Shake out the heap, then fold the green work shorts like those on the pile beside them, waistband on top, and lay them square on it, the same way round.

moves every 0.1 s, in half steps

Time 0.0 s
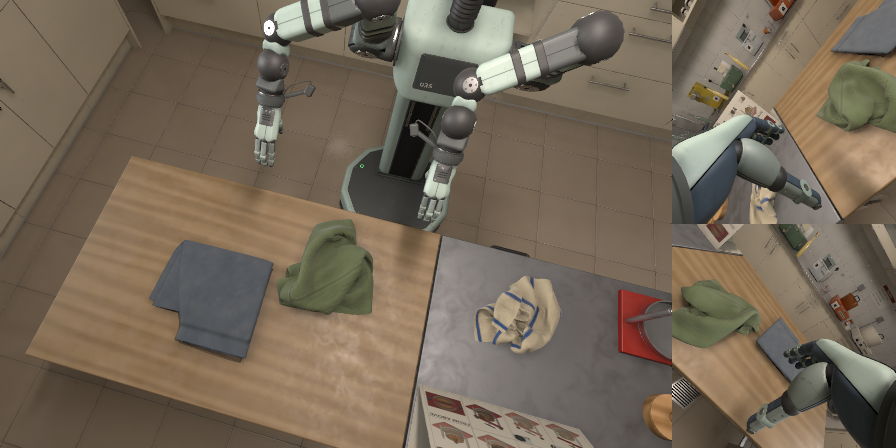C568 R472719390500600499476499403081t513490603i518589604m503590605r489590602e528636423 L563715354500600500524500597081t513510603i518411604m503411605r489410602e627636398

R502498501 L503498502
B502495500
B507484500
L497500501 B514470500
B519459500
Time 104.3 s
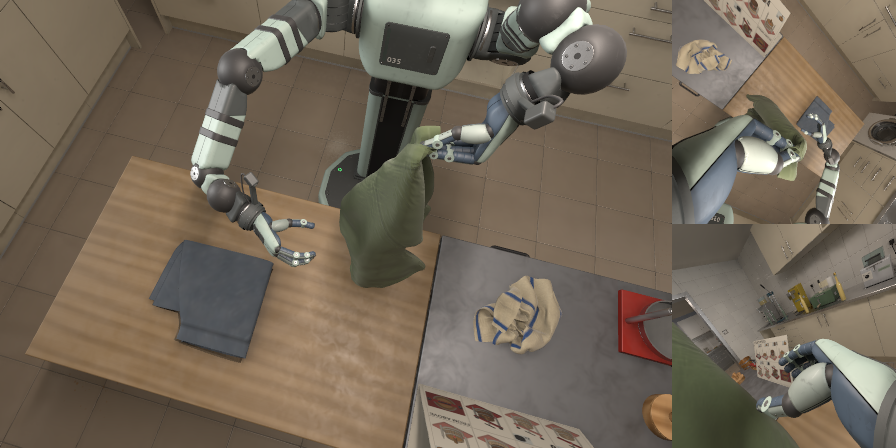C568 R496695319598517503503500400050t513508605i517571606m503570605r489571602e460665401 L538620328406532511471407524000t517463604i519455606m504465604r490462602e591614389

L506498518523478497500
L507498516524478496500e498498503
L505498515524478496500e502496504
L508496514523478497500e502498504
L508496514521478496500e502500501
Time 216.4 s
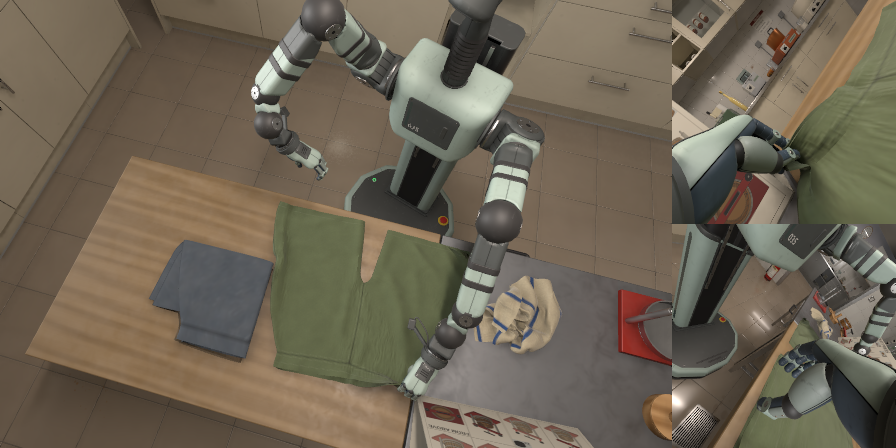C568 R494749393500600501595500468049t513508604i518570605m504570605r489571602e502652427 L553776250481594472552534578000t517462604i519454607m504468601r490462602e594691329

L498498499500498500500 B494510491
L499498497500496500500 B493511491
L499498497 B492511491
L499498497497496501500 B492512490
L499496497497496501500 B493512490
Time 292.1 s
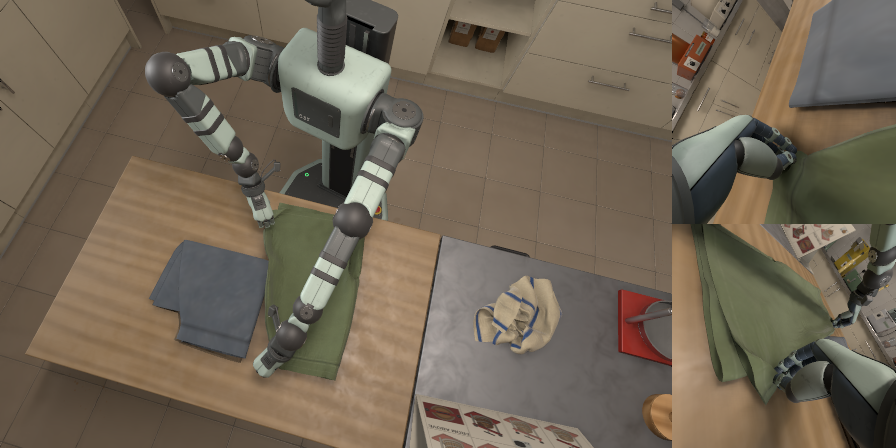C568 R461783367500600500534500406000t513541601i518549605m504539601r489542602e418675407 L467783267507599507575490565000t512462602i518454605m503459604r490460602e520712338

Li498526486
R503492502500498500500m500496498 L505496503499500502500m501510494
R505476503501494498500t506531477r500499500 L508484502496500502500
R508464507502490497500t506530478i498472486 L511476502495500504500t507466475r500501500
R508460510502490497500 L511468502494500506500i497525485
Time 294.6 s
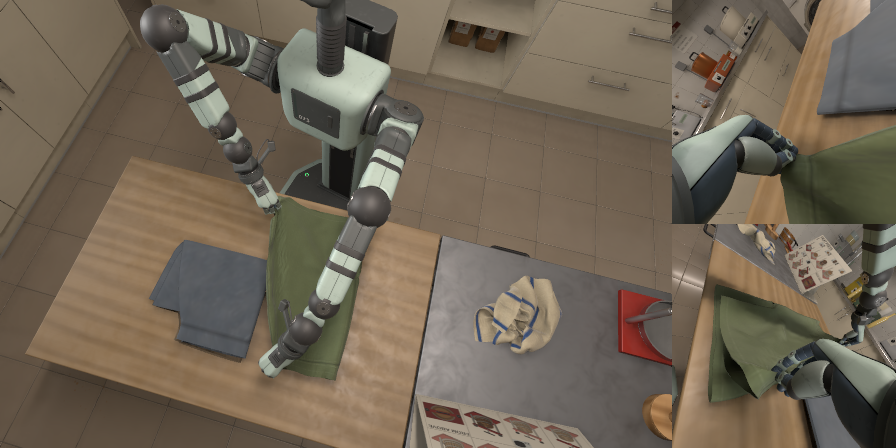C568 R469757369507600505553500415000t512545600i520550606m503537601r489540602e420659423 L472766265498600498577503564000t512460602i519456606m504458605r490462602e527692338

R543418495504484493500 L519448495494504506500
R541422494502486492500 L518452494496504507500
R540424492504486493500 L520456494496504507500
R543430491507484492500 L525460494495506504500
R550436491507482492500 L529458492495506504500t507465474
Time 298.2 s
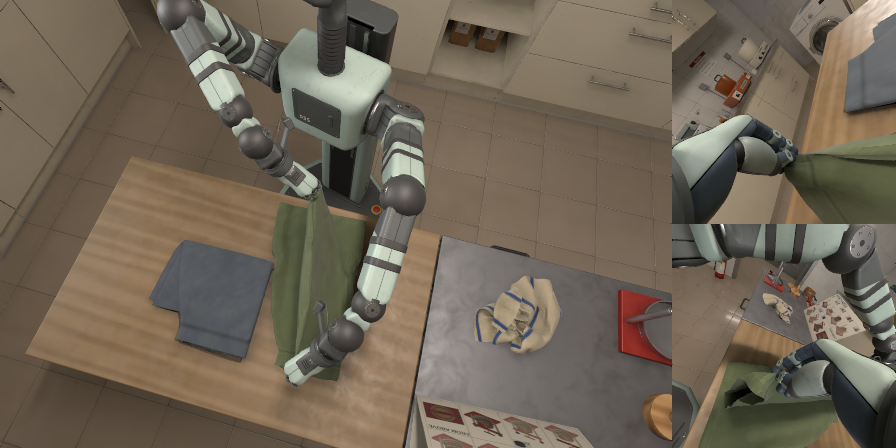C568 R495721363517597520576500436000t512546600i520550607m504534599r489539602e430651426 L486745260489599492582514555000t512460602i519456606m504458605r490462602e542682338

hold
R518492501498498496500 L514494499
R547482496491498492500 L532490494497504501500
R566476491487498490500 L544486489497506501500
R573474491487498487500 L548486490500506500500
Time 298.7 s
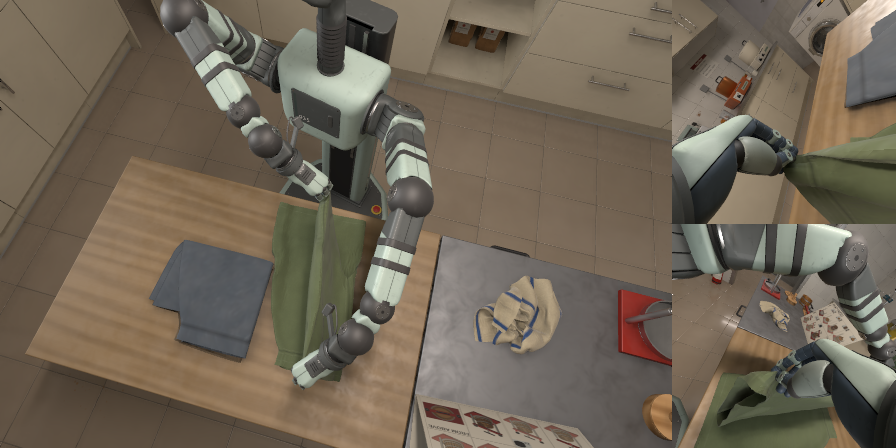C568 R504718361521597514577492437000t512546600i520550607m504533599r489539602e433651424 L492743258488599492583515553000t512460602i518456606m504458605r490462602e547682338

R571476491487498487500 L547488491500506500500
R565480493487498487500 L545490492500508500500
R561484492487500487500 L543492491
R558490493488500488500 L540496492498504499500
R555494494489498487500 L539498493498506499500
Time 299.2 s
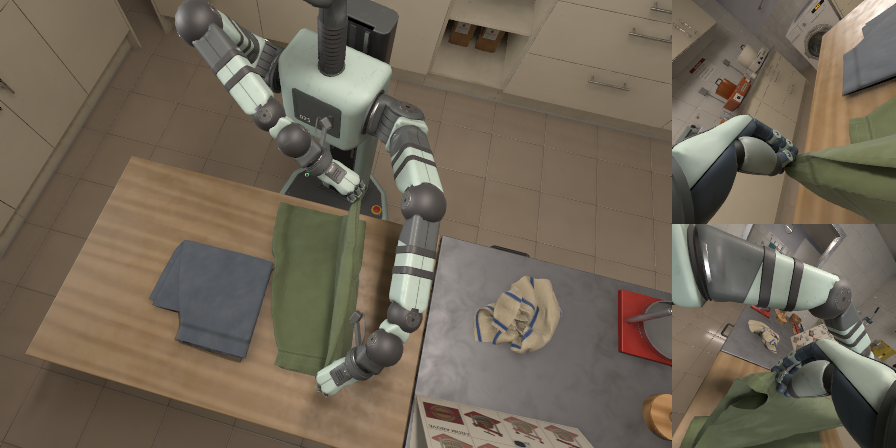C568 R523714358532595504576476440000t512546600i520550607m504533599r489539602e441652419 L504741254488599493586514549000t512460602i518456606m504458605r490462602e554686336

R551498493489498487500e516516470 L541500494500506500500
R551500493488498488500e519516469 L538500495500504500500
R552500492488500488500 L538502495500504500500
R553500494489500487500 L538500495500506500500
R551500493488498488500 L538500495
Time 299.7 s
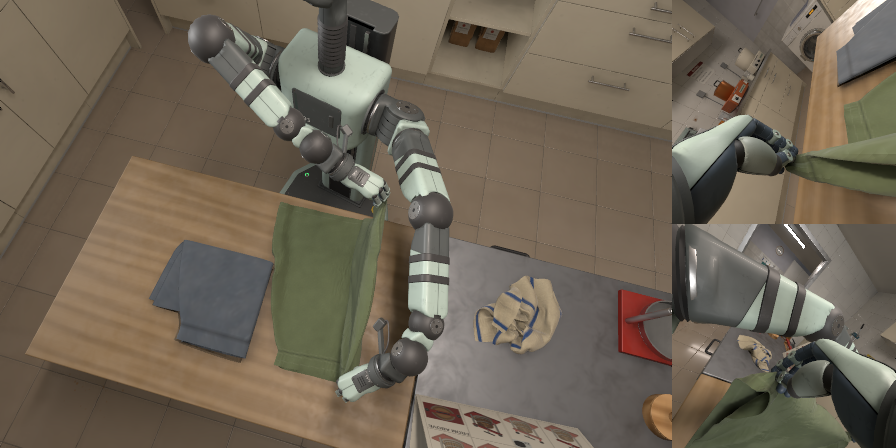C568 R538714354543590495573462443000t512546600i520550607m504533599r489539602e447655412 L516742252487599494588514545000t512460602i518456606m504458605r490462602e559693334

R537500497492498490500 L527500498498504499500
R516498500 L509498501
hold
L496496507
hold
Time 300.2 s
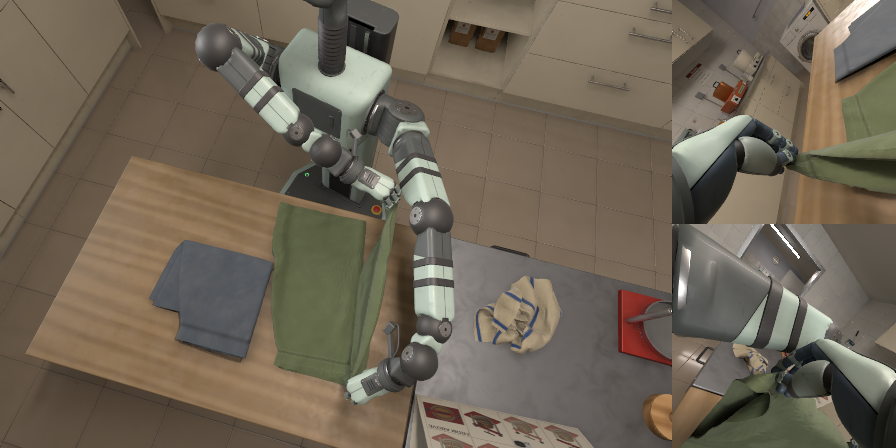C568 R543714353547588492572457445000t512546600i520550607m504533599r489539602e449657409 L519742250487599493589514543000t512460602i518456606m504458605r490462602e560696333

R500500504
hold
hold
hold
hold
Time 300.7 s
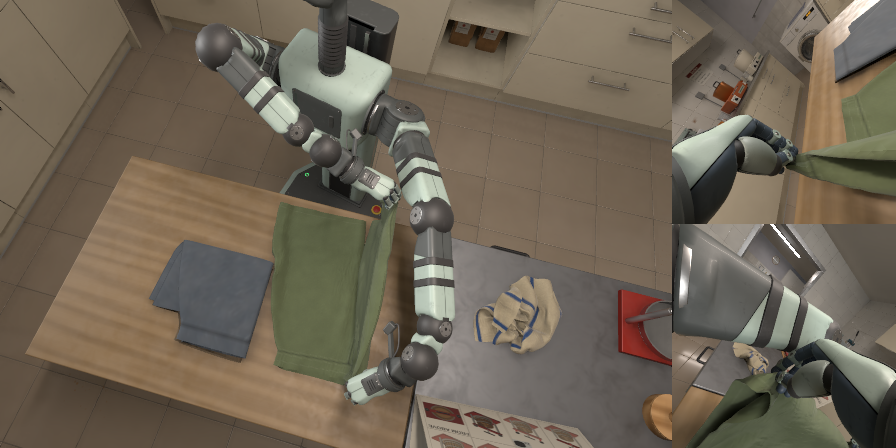C568 R543714353547588492572457445000t512546600i520550607m504533599r489539602e449657409 L519742250487599493589514543000t512460602i518456606m504458605r490462602e560696333

hold
hold
hold
hold
hold
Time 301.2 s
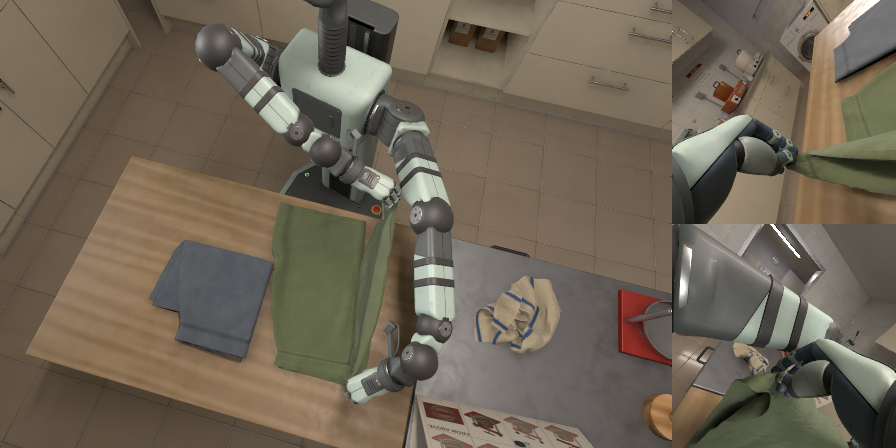C568 R543714353547588492572457445000t512546600i520550607m504533599r489539602e449657409 L519742250487599493589514543000t512460602i518456606m504458605r490462602e560696333

hold
hold
hold
hold
hold
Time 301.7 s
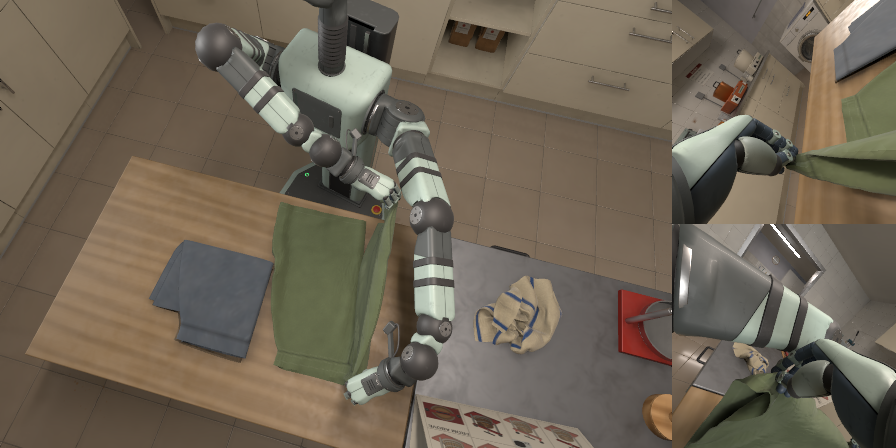C568 R543714353547588492572457445000t512546600i520550607m504533599r489539602e449657409 L519742250487599493589514543000t512460602i518456606m504458605r490462602e560696333

hold
hold
hold
hold
hold
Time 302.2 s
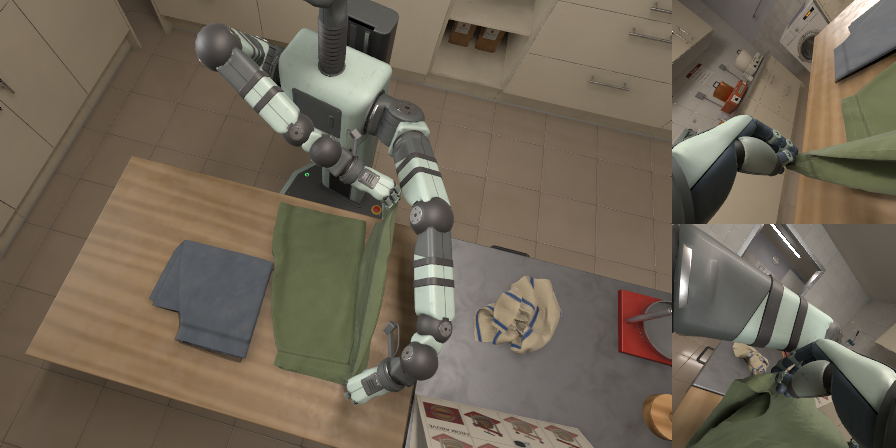C568 R543714353547588492572457445000t512546600i520550607m504533599r489539602e449657409 L519742250487599493589514543000t512460602i518456606m504458605r490462602e560696333

hold
hold
hold
hold
R483506508497500501500 L485494510500498500500
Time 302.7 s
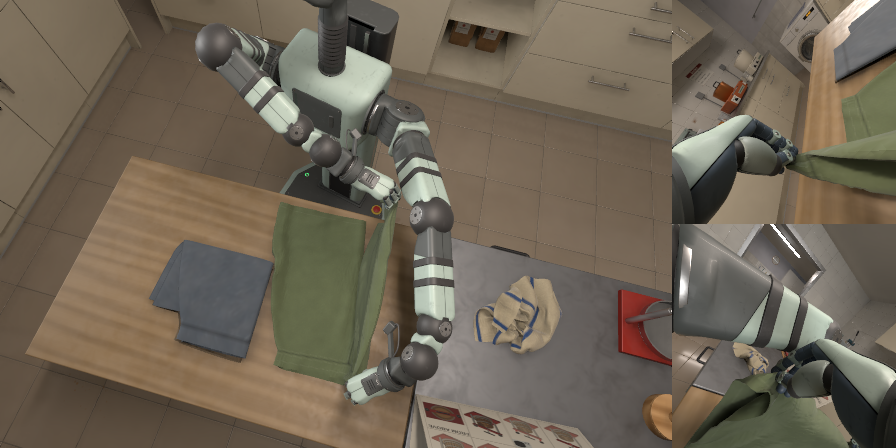C568 R543714353547588492572457445000t512546600i520550607m504533599r489539602e449657409 L519742250487599493589514543000t512460602i518456606m504458605r490462602e560696333

R469516512496500502500 L471492513500496500500
R463518515 L466488514500496500500
R463520515497502501500 L467488515
R462520512496502502500 L468494514500498500500
R462522512496500502500 L469498512500496500500
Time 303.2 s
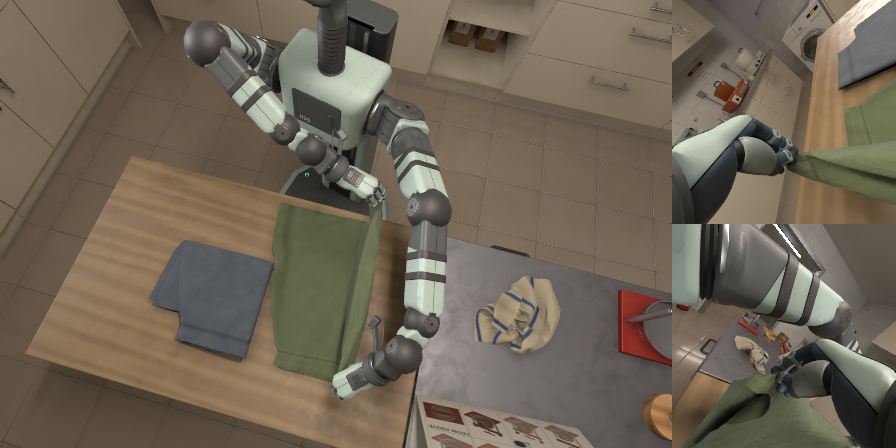C568 R534719356545589489572457446000t512546600i520550607m504533599r489539602e443656411 L511741253487599494588514546000t512460602i518456606m504458605r490462602e557690335

R458524515 L471502513
R453528516499500502500 L468506514500498500500
R450530517498500503500 L469512512
R450530517 L472516511500498500500
R450530517497500501500 L473518509501498498500
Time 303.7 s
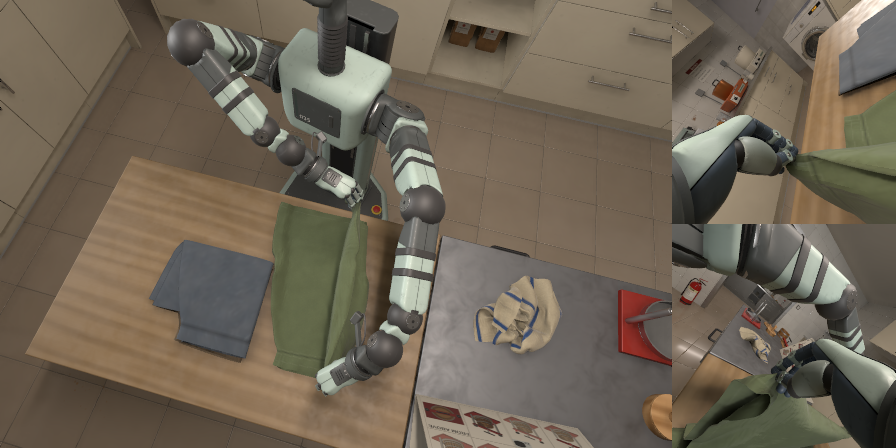C568 R521728359543589487573457447000t512546600i520550607m504533599r489539602e434658413 L503744255488599494587514548000t512460602i518456606m504458605r490462602e553687336

R450530517 L472516511499498497500
R450530517499500502500 L470516510498498499500
R452530518 L472516511500498500500
R457532516497500501500 L475518510500498500500
R458534515 L478520510498496499500
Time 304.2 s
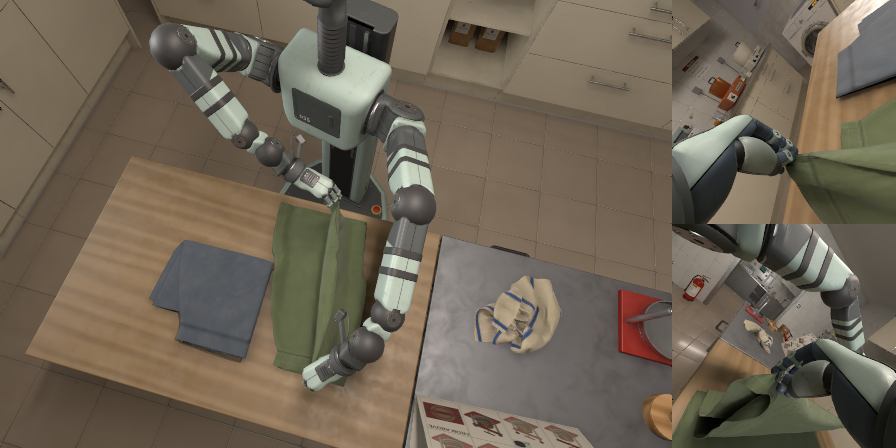C568 R508736363543589485573456448000t512546600i520550607m504533599r489539602e423663414 L496749257489599494586513550000t512460602i518456606m504458605r490462602e548687336

R459532513499498502500 L478520510498496496500
R461532514498498503500 L476518509
R461534514 L478520510498496499500e488510497
R462532512497500501500 L478518510498496499500e486510496
R464532513 L479518508499496497500e481510500
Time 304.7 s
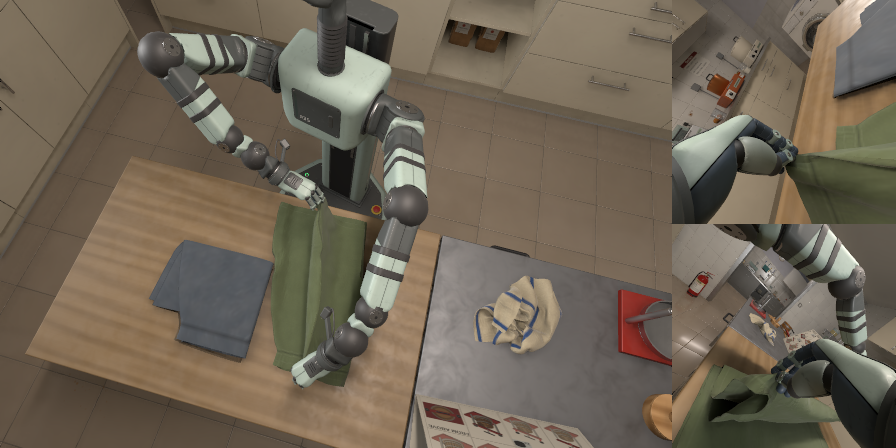C568 R497746366541590484574456449000t512546600i520550607m504533599r489539602e415669415 L490755259491599492584512553000t512460602i518456606m504458605r490462602e544687336

R464532513 L478520510498496496500e480510497
R465532511497500501500 L479520511e480512497
R465534511 L480520509498498499500e480514497
R466534510499500502500 L481522507498496499500
R468534511499500502500 L480520506499496497500
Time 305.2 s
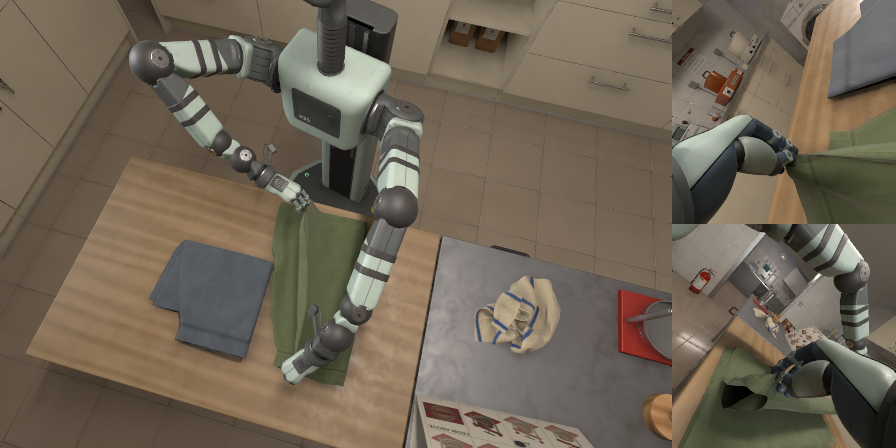C568 R487756368541590482575456450000t512546600i520550607m504533599r489539602e407677417 L484762261494599491583510555000t512460602i518456606m504458605r490462602e540689336

R468532511497500501500 L479520508498496496500
R468532511497500501500 L480520509497496498500
R469532509 L481520507498496499500
R471532508499500502500 L481520507499496497500
R474530508498500503500 L484520507
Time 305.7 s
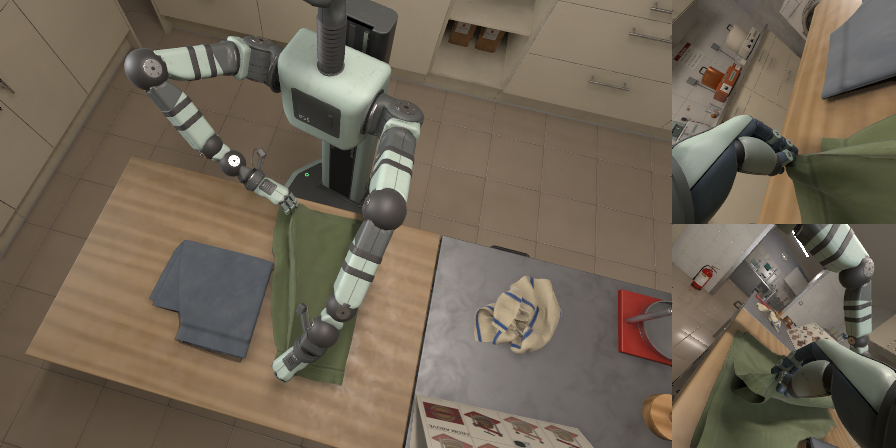C568 R478765370540590481575456450000t512546600i520550607m504533599r489539602e401684419 L478768262497599489581509558000t512460602i518456606m504458605r490462602e534692336

R477528507 L486520508498498499500
R480526506 L487518506497496501500
R481524507 L487518506498496499500
R481526507497500501500 L488518504498496499500
R482524506e487526506 L490516505
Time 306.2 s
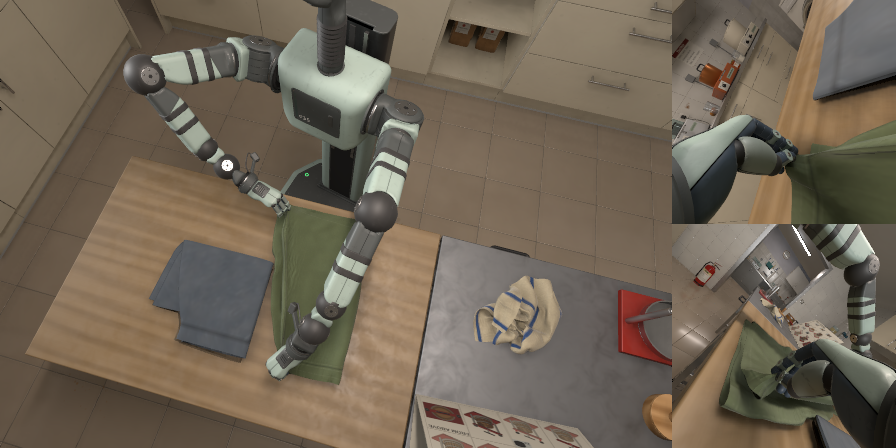C568 R472773371539590479575456451000t512546600i520550607m504533599r489539602e398689420 L474774263498599488579509561000t512460602i519456606m504458605r490462602e530695336

R490514505 L495508504
L498500503498500499500
L501498503
hold
hold
hold
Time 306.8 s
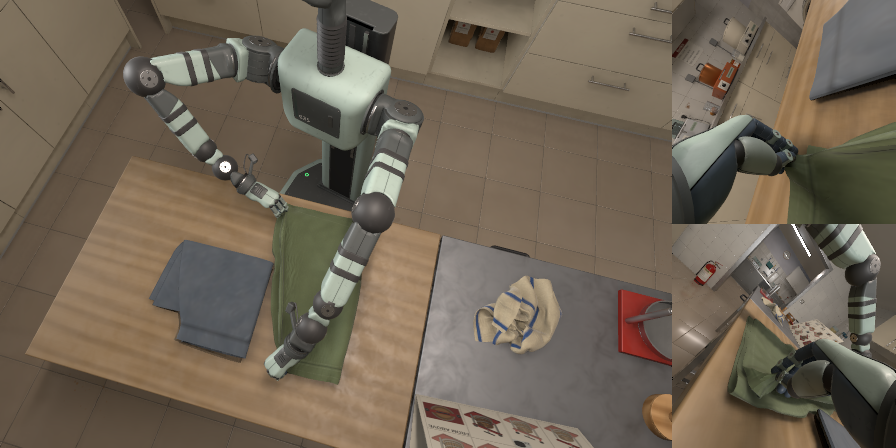C568 R471775372539590479575456451000t512546600i520550607m504533599r489539602e397691421 L473775263498599488579509561000t512460602i519456606m504458605r490462602e529696336

R498504503501500503500 L498504503
R497508505504500505500 L496508507503498499500
R499510506504500505500 L496510507
R499510506504498505500 L496512507504500498500
R498512508504498505500 L494512506
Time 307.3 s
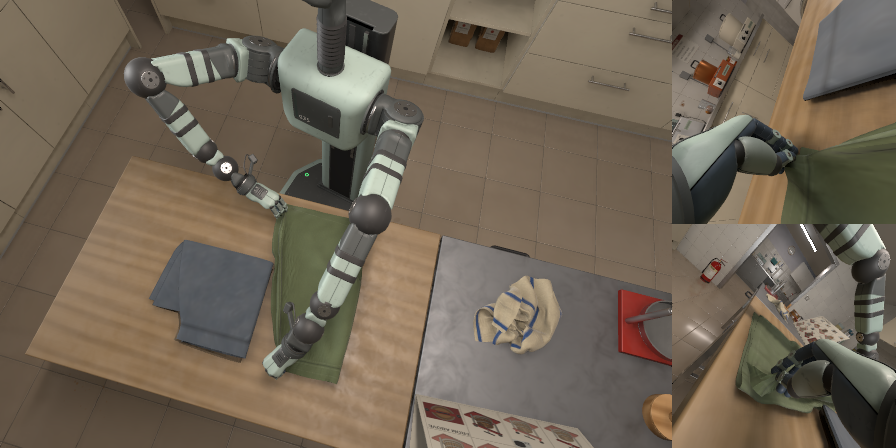C568 R470778373535592482578461450000t512546600i520550607m504533599r489539602e398691419 L472779264500600490579506561000t512460602i519456606m504458605r490462602e528699336

R496510507504500505500 L494510506501500498500
hold
R501500503
hold
L501498503
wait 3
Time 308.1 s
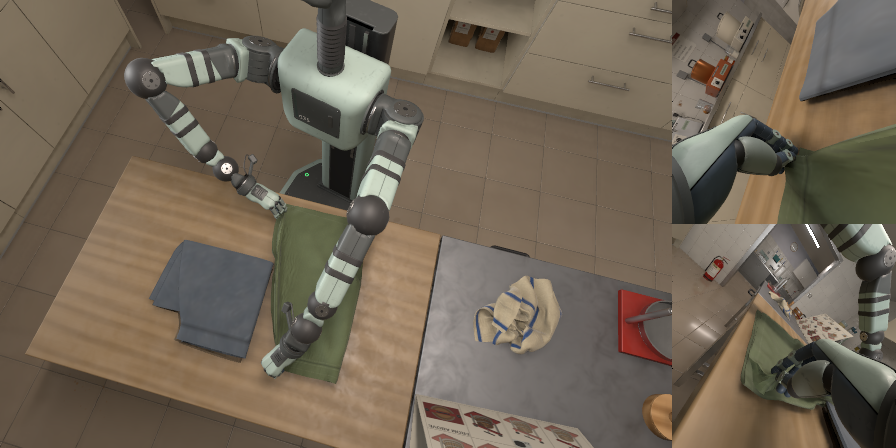C568 R470779373533593483578463450000t512546600i520550607m504533599r489539602e398691419 L471780265500600491579506561000t512460602i519456606m504458605r490462602e527699336

L501498505
hold
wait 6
Rt506523483i496472486m500502501r500501500 Lt506470479i497523487m501510493r500498500
Rt503506495i497485493m499509504r500507501 Lt503487492i498510494m500501497r499492500
Rt501486503i498498498m499514505r500510500 Lt501508501i499495499m500491500r499487500
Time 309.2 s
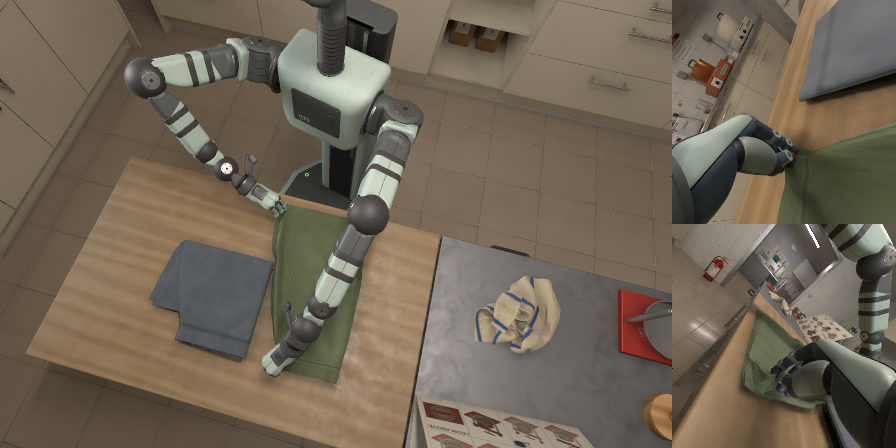C568 R470779373534593483578463450000t511546600i519550607m504534598r489541602e398691419 L471780265500600491579506561000t512460602i518455606m502458604r489460602e527699336

Rt501480505i498503499m499519507r500512500 Lt501515503i499492500m500489501r500490500
Rt502476506 Lt502518503i500491500m500489501r501491500
Rt500477505i499501499r500506500 Lt501514502m501494500
Rt500492501i499501499m500507502 L501498503502500501500t500505501i500498500m501498500r500497500
Rt499501500i500499499m500504501r500501500
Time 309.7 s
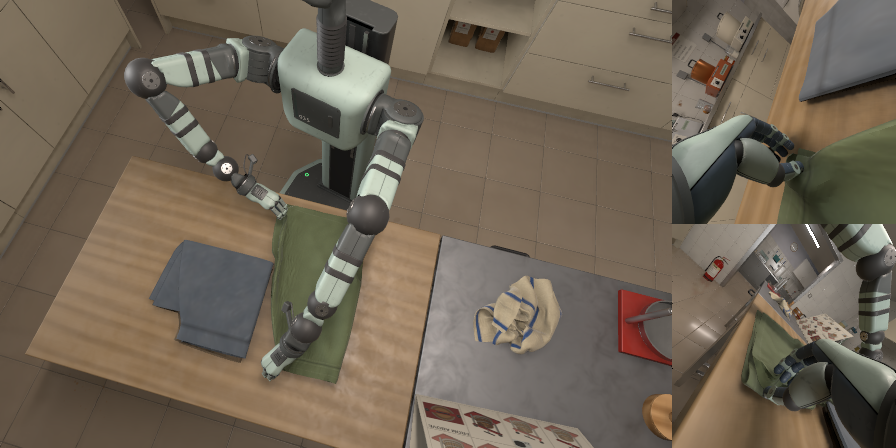C568 R470779373534593483578463450019t513521605i517554605m503552605r489553602e398691419 L471780265500600491579506561019t513477605i518446605m503445605r490447602e527699336

Rt499501499i500502499m500507501r500503500 Lt500502500i500497500m500498500r500496500
R502496501i500503500m500507501r500503500 L502494501m500497500
R501492503t500497500i500504500m500508501r500504500 L502492501
R498490503i500504500m500507500r500503500 L501488503m500498500r500498500
R496482502t500496500i500504499m501507499r500504500 L502480504t500503500i500498500m500498500r500497500
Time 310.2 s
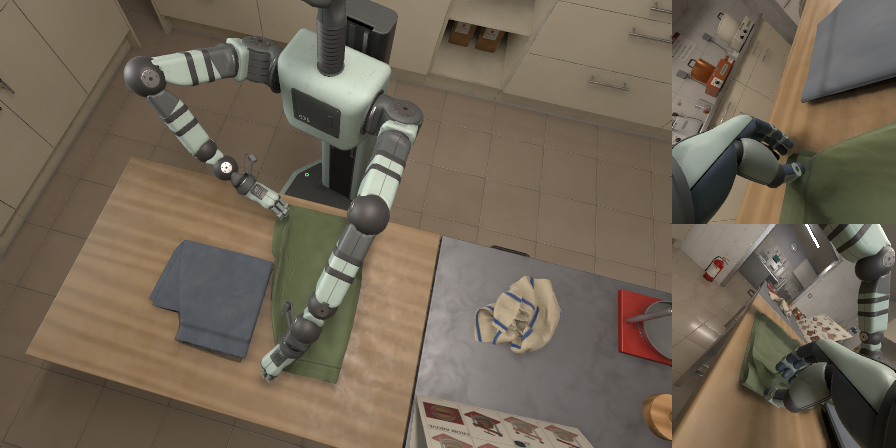C568 R469777373534593483578463450026t512521604i517560605m503561606r489558602e398689420 L471778265500600491579506561023t513478605i518443605m503443605r490443602e527699336

R493472503i500503499m501506499 L502470504i500497500m500497500
R496464500t500496500i500503500m501505500r500504500 L503462507t500503500r500497500
R498458496i500502500m500504500 L503458511i500498500m500498500
R497454489t500494500i500504500m500506500r500506500 L505454515t500503500i500498500m500498500r500498500
R497454482t500493500i500506500m500508500r500507500 L510452518t500506500i500495500m500495500r500495500
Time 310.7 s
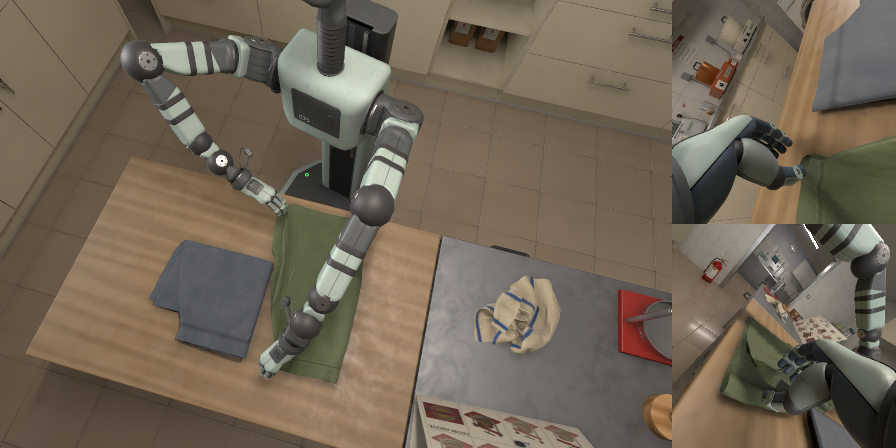C568 R468768372534593483578463450038t512516604i518567605m504567605r489563602e399681424 L472769267500600491579506561030t513481605i518439605m503439605r490439602e529690338

R497466486m500507500 L511464516t500508500i500493500m500493500r500492500
R499484495i499503500 Li500494500m500494500r500494500
R500496500m499501500
Ri499499500m499499500 L499500502
Ri500498500m500498500
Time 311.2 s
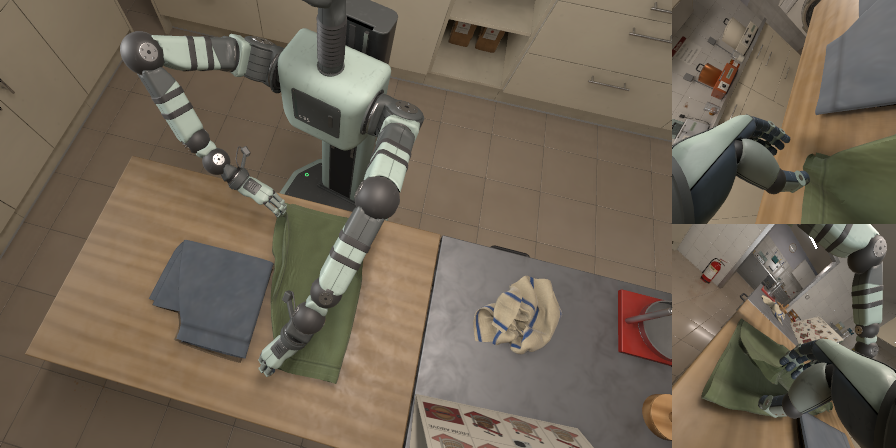C568 R467763370533593483578463450049t512511604i517572605m503573605r489569602e400678426 L473764269500600491579505561044t513489605i518432605m503432605r490432602e530685339

Ri500497500m500498500
Ri500497500m500497500
Ri500497500 L502496501
Ri500497501m501498501 L502496501
Rm501498501
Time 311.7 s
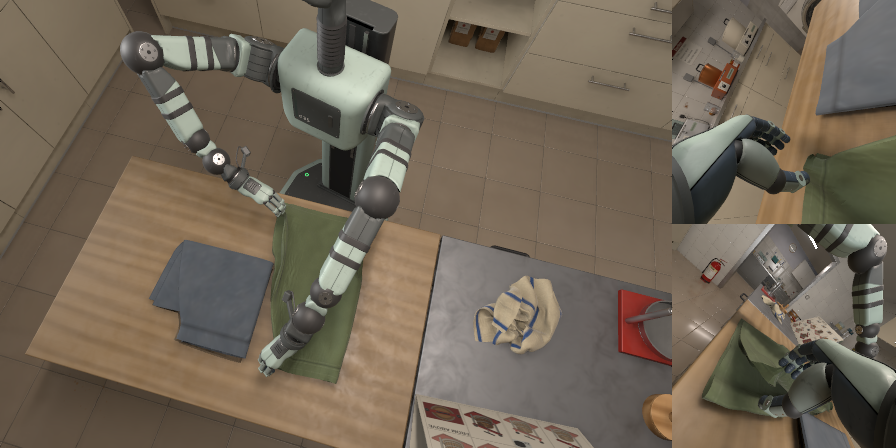C568 R467763370534593483578463450046t512511604i517569605m503569605r489569602e400678426 L473764269500600491579505561044t513489605i518432605m503432605r490432602e530685339

hold
hold
Ri501499500
Rm500500499
hold
hold
hold
Ri499500499
hold
Rm500501500
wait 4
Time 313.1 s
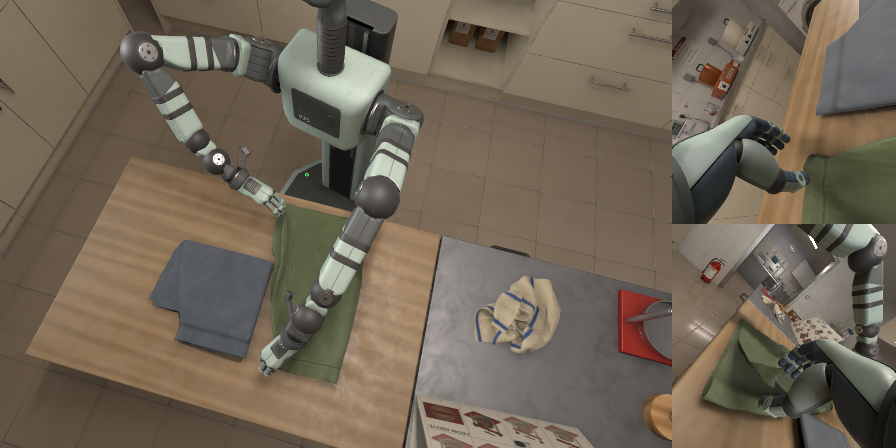C568 R467763370534593483578463450045t512511604i518568605m503569606r489569602e400678426 L473764269500600491579505561044t513489605i518432605m503432605r490432602e530685339

hold
Rm500501501
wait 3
Ri500499501
Rm500499500
hold
Ri500499500
Rm500500499
hold
R501502503501502503500 L508496510500496500500t500502500i500498500m500498500r500498500
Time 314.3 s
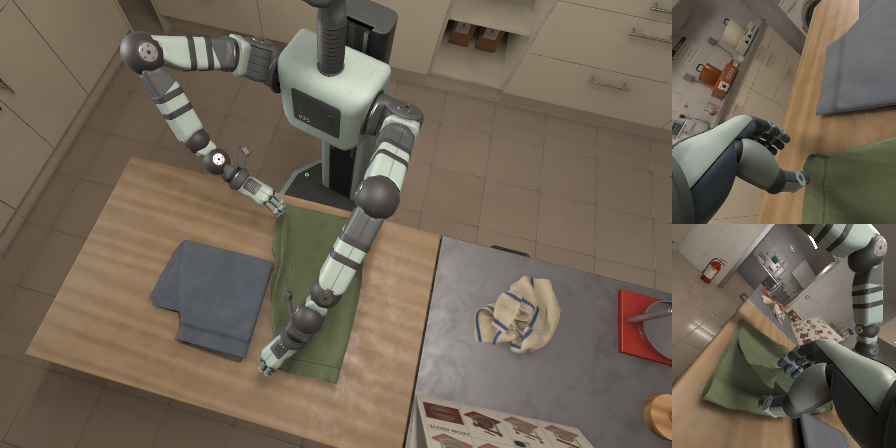C568 R467763370534593483578463450044t512511604i518568606m503568605r489569602e400678426 L473764269500600491579505561044t513489605i518432605m503432605r490432602e530685339

R498508508504506509500 L527494528502492501500t500503500i500497500m500497500r500497500
R497514512508510514500i500500499 L545490541502488501500
R496516514508510517500 L551488547502484501500
R494516513508510517500m501501500 L551488547503484499500
R494516513508510517500 L549490546503486499500
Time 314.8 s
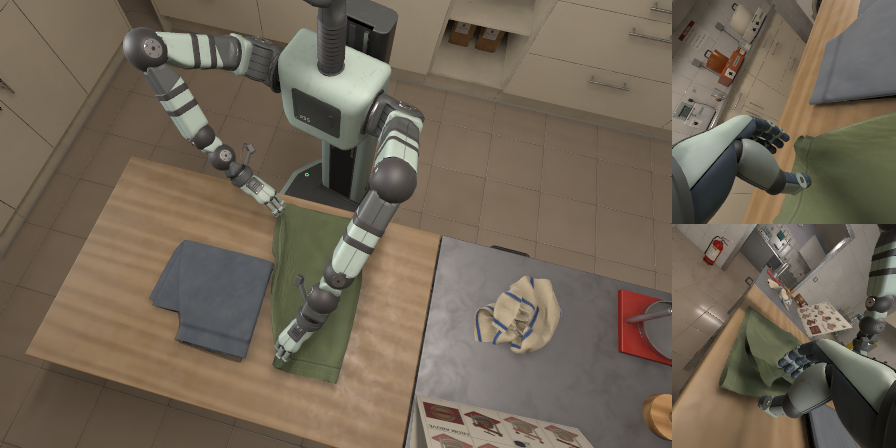C568 R466767373521597487577476441045t512511604i518568605m503568605r489569602e404674424 L484762279500600493571505570050t512492605i518430605m503429605r490429602e538673344

R495516511508510517500 L547492545503486502500e537466516
R495516511508512517500m500501501 L549492546503484502500e539470517
R497514510508512514500 L549492546503484499500t500503500i500497500m500497500r500497500
R498514511509510512500 L548496543503484499500
R498514508508508510500 L547498542504484500500
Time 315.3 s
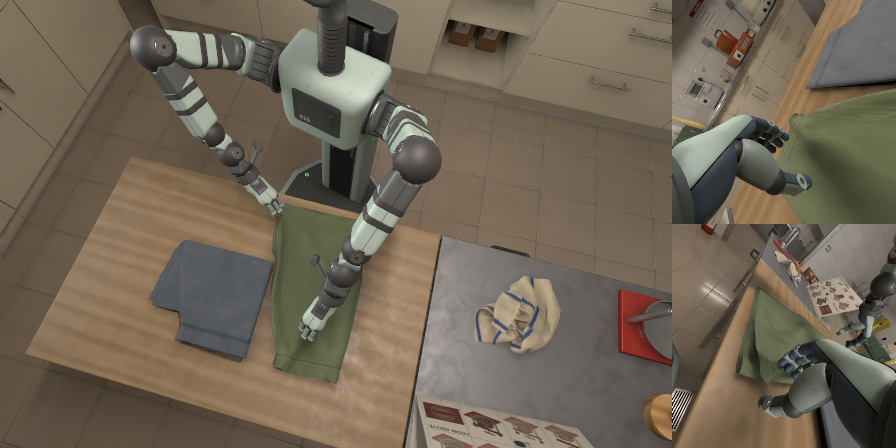C568 R464772375506600495573492432045t512511604i518569605m504569606r489569602e411669420 L497760290501600495560504580054t512494605i518427605m503427605r490427602e548664350

R499514506508506510500i500499501m500499500 L547500542504484500500
R499514506508506510500 L547500542504484500500
R498512508509508508500 L547502542503482502500
R498512508509508508500i500498500 L547502542502482501500
R499514506508508510500i500499500 L544500543503484499500
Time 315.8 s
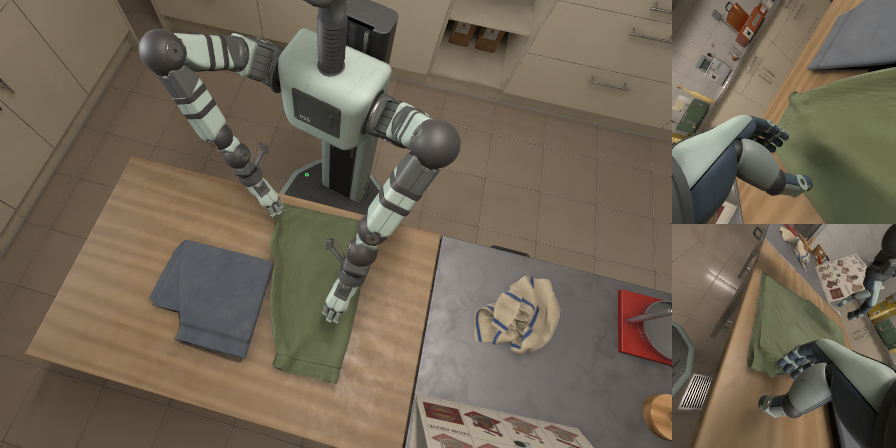C568 R463776377497600503568504427045t512511604i518568606m504568606r489569602e417667415 L511761302500600498546502589055t512495605i518427605m503427605r490426602e555658355

R499512506506508509500 L538500537504486500500
Ri500501500 L521500520
L506500506
hold
hold
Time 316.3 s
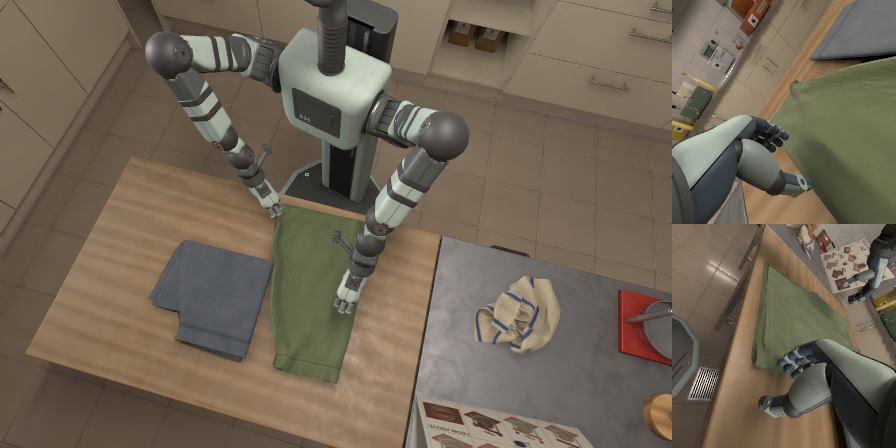C568 R463778378494600506565509425045t512511604i518568606m504568606r489569602e421666413 L516761306500600500540500591055t512495605i518427605m503427605r490426602e558656358

hold
hold
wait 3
Rt500496501i499505501m500492497r500497499
Rt500489501i497512500m500478485r500484493
Rt500483500i496517499m501471469r502467475
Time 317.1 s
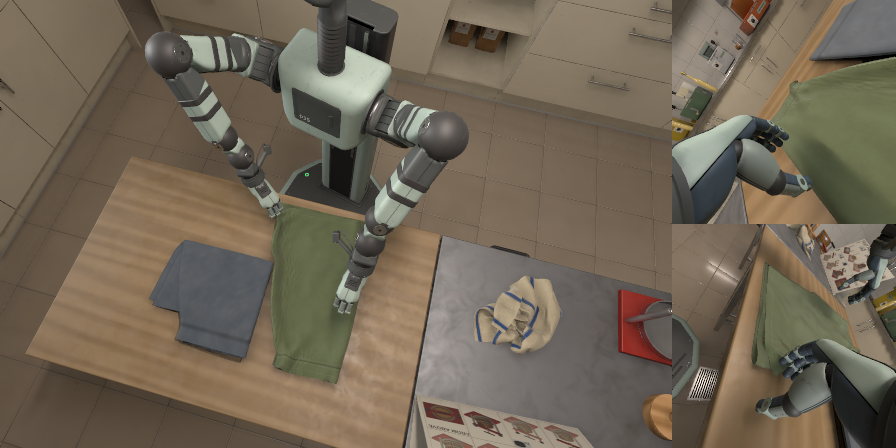C568 R463778378494600506565509425048t512504605i516576606m504552597r489558598e420666413 L516761306500600500541500591055t512495605i518427605m503427605r490426602e558656358

Rt500483498i496515497m501478464r502470460
Rm501490473r502483465
Rm501499488
Rm501499495r500499494
Rm500500498r500500495
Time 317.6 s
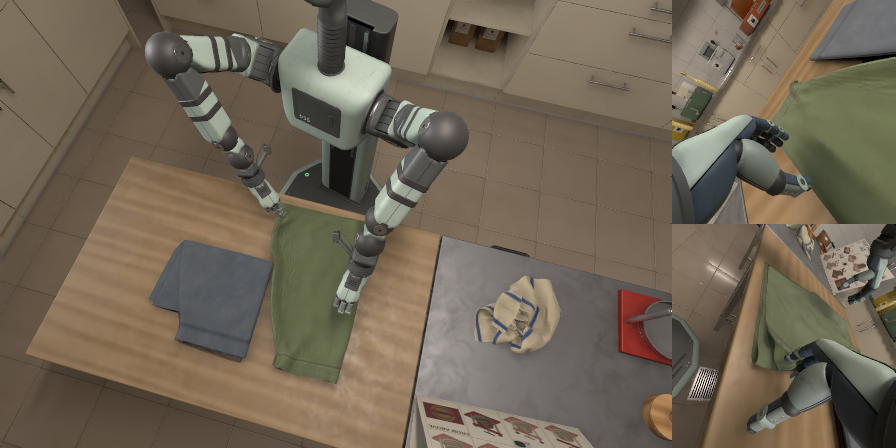C568 R463778378494600506565509425059t512490603i513585605m505537564r491533559e420666413 L516761306500600500541500591055t512495605i518427605m503427605r490426602e558656358

R500500504t501501500i500502499
R499500509503500502500
R496498514505500503500
R495498516505500503500
R495498516505500503500
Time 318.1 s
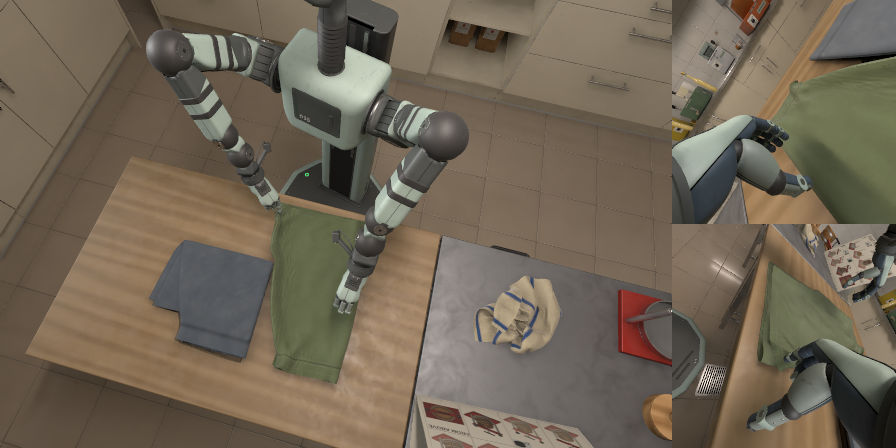C568 R462778380492599510565513425057t513491603i513584606m505537563r491534555e421665413 L516761306500600500541500591055t512495605i518427605m503427605r490426602e558656358

R498498515504500505500
R496500514502500504500
R495500516503500502500
R496498514503500502500 L499500502
R498498508
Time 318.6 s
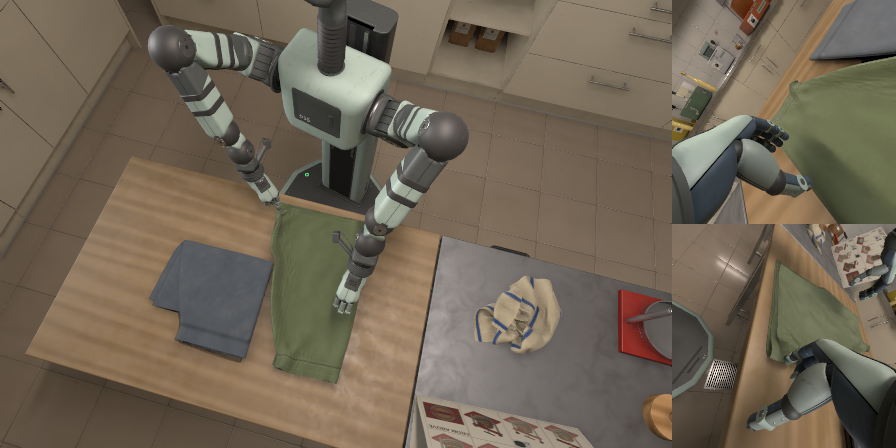C568 R461777384489599513565517426057t513491603i513584606m505537563r491534555e423663414 L516761306500600500541500591055t512495605i518427605m503427605r490426602e558657357

R501500503502500501500
hold
hold
R499498502
hold
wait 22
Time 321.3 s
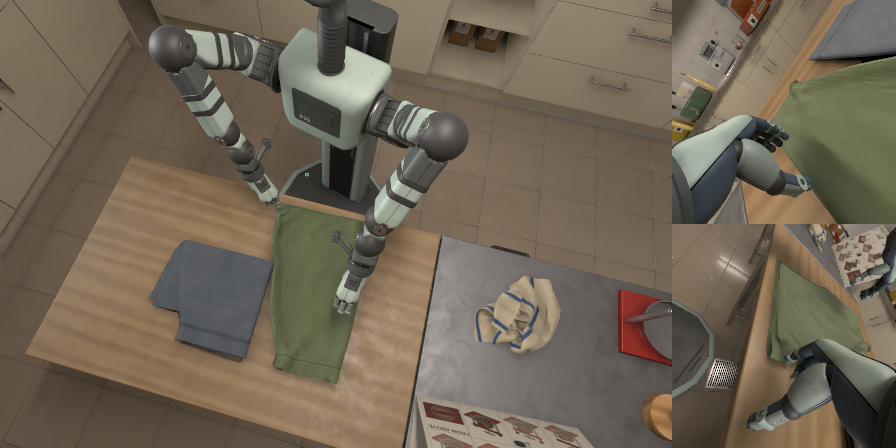C568 R461778384489598514565518426058t513491603i513586605m505537563r491534555e423663414 L516761306500600500541500591055t512495605i518427605m503427605r490426602e558657357

hold
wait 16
R501482498497506498500 L503500507500498500500t500502500i500498500m500498500r500498500
R501468491495514497500 L508502510499496502500t500503500i500497500m500497500r500497500
R502466485495516497500 L509502512499494502500t500503500r500497500
R505470477496516500500 L509504512
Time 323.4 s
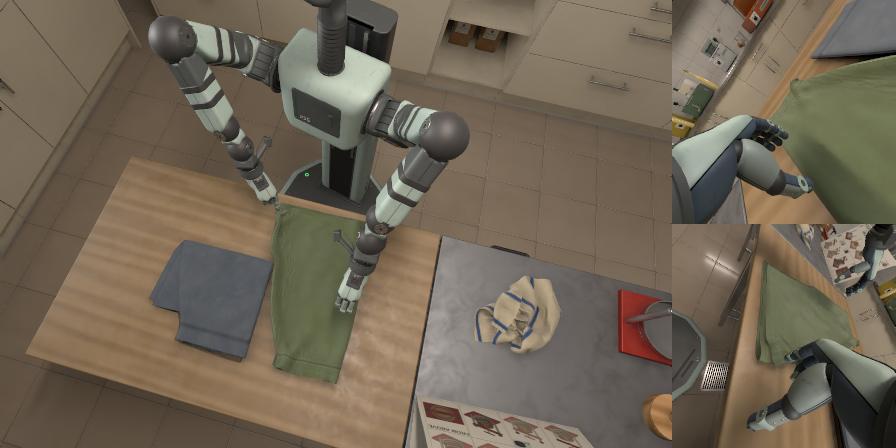C568 R461772382492599512559514420058t513491603i513586605m505537563r491534555e424660418 L517762308499600500538500593060t512497605i518424605m503424605r489424602e558656358

R508478463496522500500 L507506511501496503500t500504500i500496500m500496500r500496500
R513486452495528497500 L507508511502494504500t500507500i500493500m500493500r500493500
R516492442495530497500 L509508512501494503500t500508500i500492500m500492500r500492500
R520496437495532497500 L509508512501494503500r500495500
R521498435495532497500 L509508512
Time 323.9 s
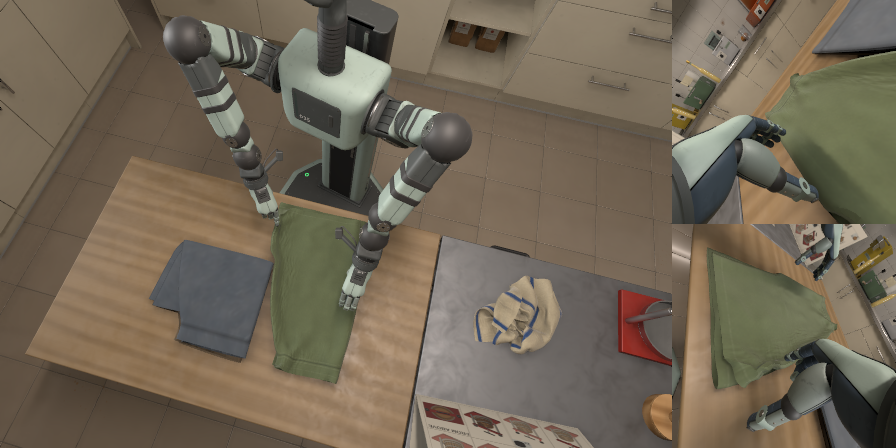C568 R465769367496600509537510408058t513491603i513586605m505537563r491534555e434658413 L519764310496600501533500594078t512506605i518415605m503416605r489415602e560657357

R521498435494532499500 L509508512502496501500
R521498435494530499500 L508508514501494503500
R521498435495532497500 L508506514501494503500
R518498436495532497500e535520470 L508506514501496503500
R521498435492530498500e533524469 L508508514499496502500
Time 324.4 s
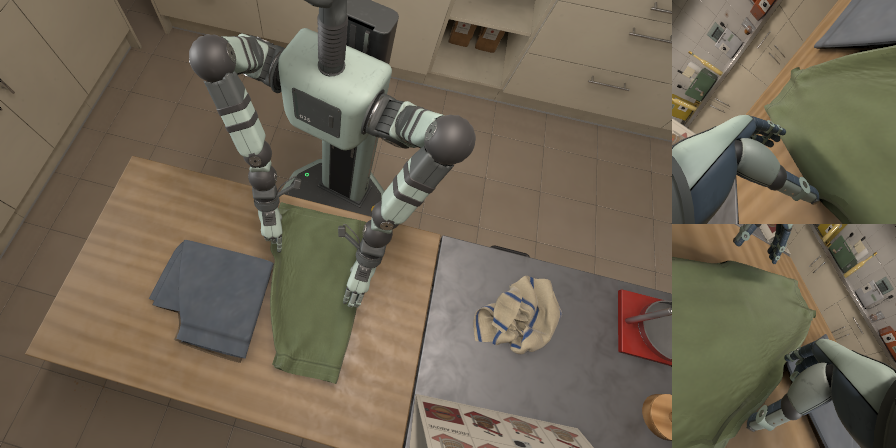C568 R471769348501600505508505400058t513491603i513586605m505537563r491534555e446661405 L522767313494600502529500596079t512506605i518415605m503415605r489415602e561658357

R521498435492530498500e522532467 L506508513499494502500
R520498437495532497500e507540465 L506508513502494501500
R520496437495532497500e502548462 L509508512502494501500
R517496440494530499500e506548464 L507506511501496503500
R512498465496518500500e506532478 L504504509
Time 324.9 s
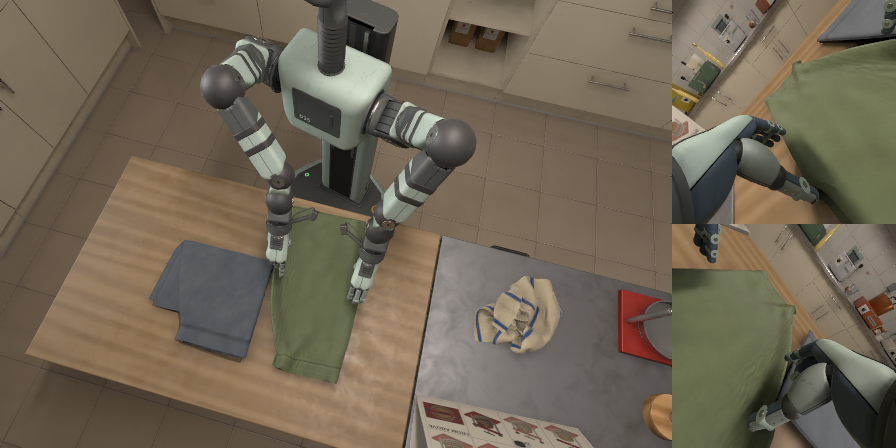C568 R477768330504600499478500402058t513491603i513586605m505537563r491534555e450672395 L524769316492600502524500597079t512506605i518415605m503415605r489415602e562659355

hold
hold
hold
hold
hold
